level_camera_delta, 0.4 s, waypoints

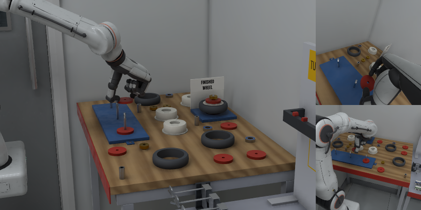R -122 501 1660, -18 96 21, 78 1 62, 27, tips 24 33 155, 24 98 157, 9 64 89, -15 61 79, -31 60 72. Base. Camera 590, -1 30 95, 100 2 0

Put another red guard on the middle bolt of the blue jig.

R471505529501500499485t501510497i501491497m500500500r500501500l501500500
